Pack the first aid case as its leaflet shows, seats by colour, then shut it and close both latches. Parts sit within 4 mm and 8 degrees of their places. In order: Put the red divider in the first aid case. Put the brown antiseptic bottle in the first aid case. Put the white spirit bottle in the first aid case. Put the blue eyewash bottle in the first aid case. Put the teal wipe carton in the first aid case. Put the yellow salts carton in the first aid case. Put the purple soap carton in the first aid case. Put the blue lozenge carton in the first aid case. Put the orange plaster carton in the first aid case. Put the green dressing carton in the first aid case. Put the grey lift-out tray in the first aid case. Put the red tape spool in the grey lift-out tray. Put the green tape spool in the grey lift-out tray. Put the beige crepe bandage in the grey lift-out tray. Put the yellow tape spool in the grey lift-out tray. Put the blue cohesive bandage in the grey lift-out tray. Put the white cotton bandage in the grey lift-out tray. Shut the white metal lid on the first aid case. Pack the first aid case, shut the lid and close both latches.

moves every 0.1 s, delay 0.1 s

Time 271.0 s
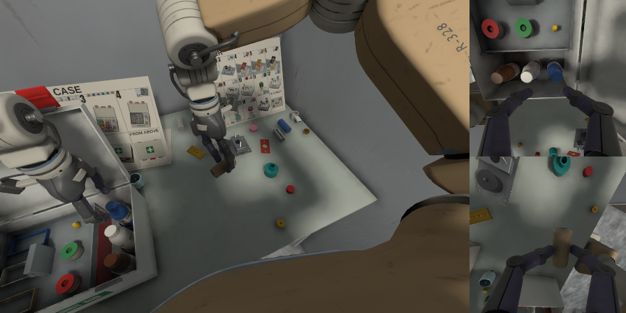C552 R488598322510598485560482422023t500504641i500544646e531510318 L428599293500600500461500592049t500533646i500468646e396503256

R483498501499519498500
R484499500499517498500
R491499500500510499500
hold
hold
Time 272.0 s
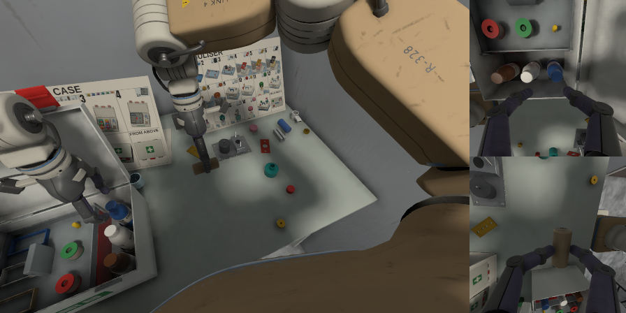C552 R480597323509598482537480409023t500504641i500543646e524513315 L428599293500600500461500592049t500533646i500468646e396503256

hold
hold
B500501500
B499506500
B497513500
B495521500
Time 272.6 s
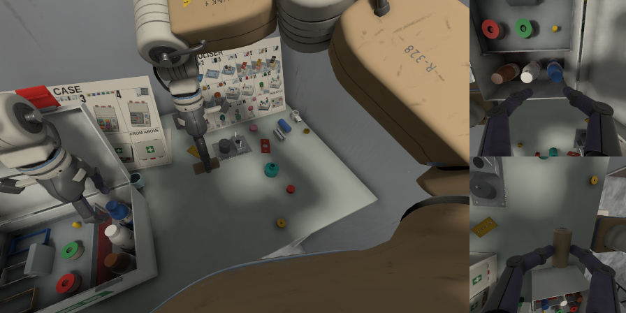C552 R480597323508598481537480409023t500504641i500543646e523513314 L427599293500600500461500592049t500533646i500468646e395503255

B493528500
B491535501
B490541501
B489545501
B487550501
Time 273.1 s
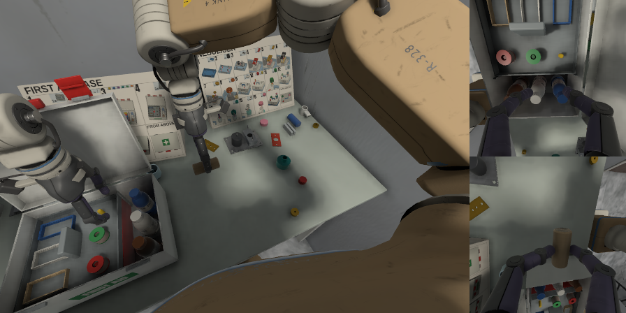C552 R480597323508598482537480409023t500504641i500543646e522513313 L428599293500600500461500592049t500533646i500468646e394503254

B486555501
B486558501
B486560501
B485562501
B484564501
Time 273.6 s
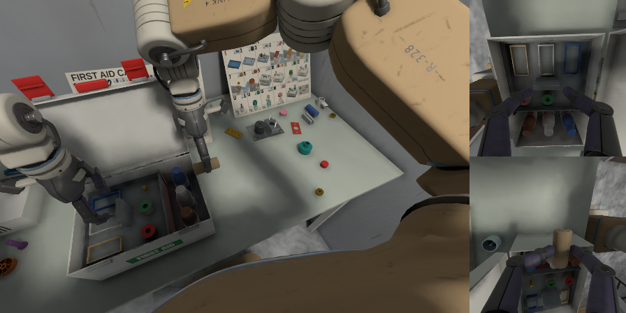C552 R480597323508598481537480409023t500504641i500543646e521513312 L428599293500600500461500592049t500533646i500468646e393503253

B485563501
B485563501
B485560501
B486558501
B487553501
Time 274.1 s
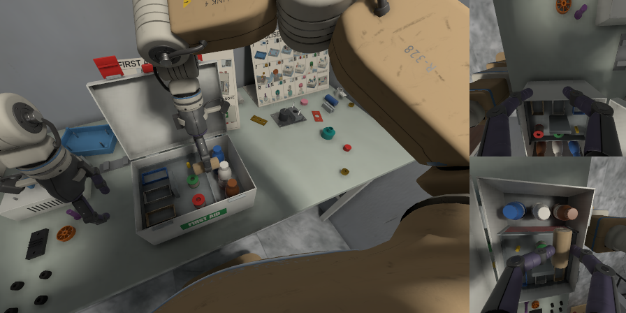C552 R480597323509598482537480409023t500504641i500543646e522513313 L428599293500600500461500592049t500533646i500468646e394503254

B488550501
B489544500
B490539500
B492532501
B494526501
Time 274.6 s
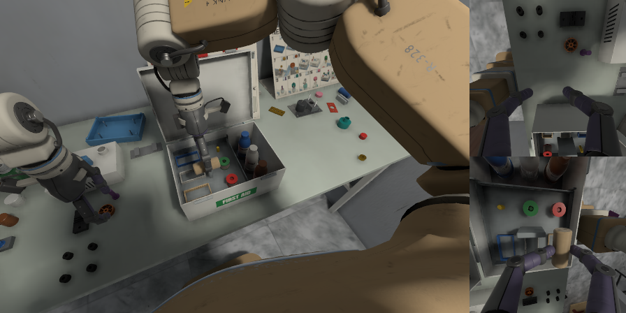C552 R481597324509598482537480409023t500504641i500543646e524513314 L428599293500600500461500592049t500533646i500468646e396503255

R503500500499501500500 B495520500
B497511500
R503499499500500500500
hold
hold
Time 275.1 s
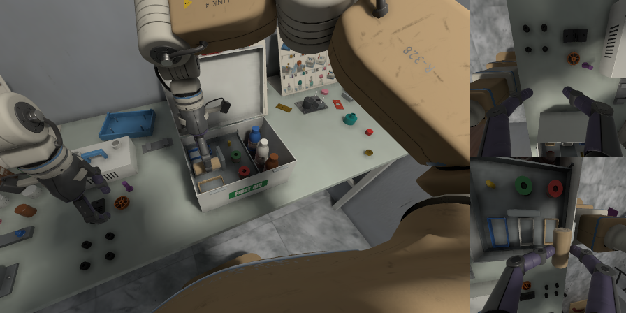C552 R481597324509598481536479409023t500504641i500543646e525513315 L428599293500600500461500592049t500533646i500468646e397503256

hold
hold
hold
hold
R502499499
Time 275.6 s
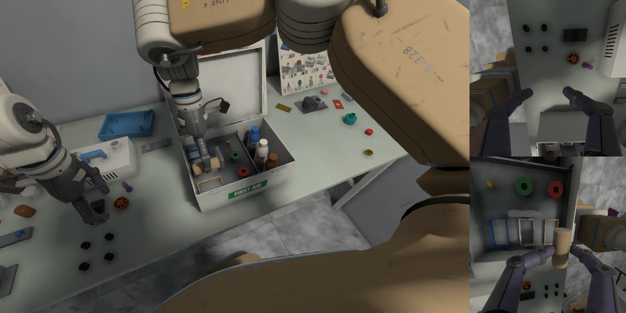C552 R480597323509598481536479409023t500504641i500543646e524513315 L428599293500600500461500592049t500533646i500468646e396503256

R499501501
R496503503
R497507502
R500509500
R502506499
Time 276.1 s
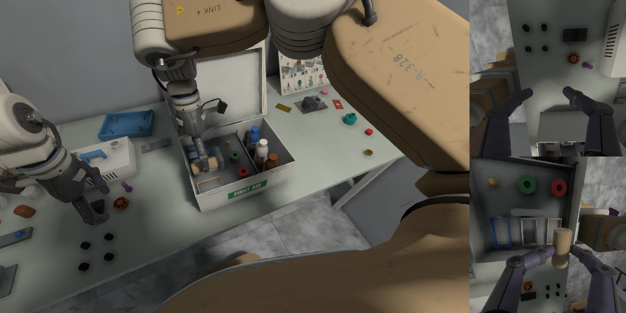C552 R479600324509598481536479409023t500504641i500543646e521516314 L428599293500600500461500592049t500533646i500468646e396503256

hold
R502499499
hold
R502501499
R503510498
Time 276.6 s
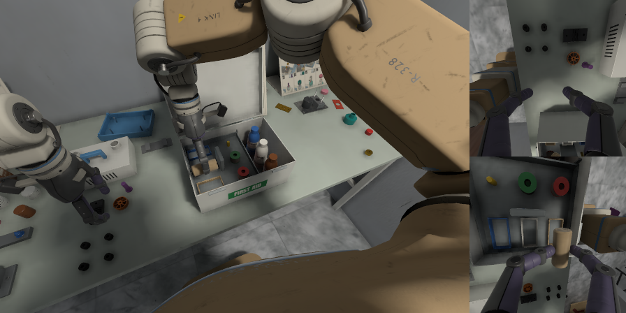C552 R479601325509598481536479409023t500504641i500543646e522516314 L428599293500600500461500592049t500533646i500468646e396503256

R504519497
R505523495
R505523494
R505519494500501500500
R504514495
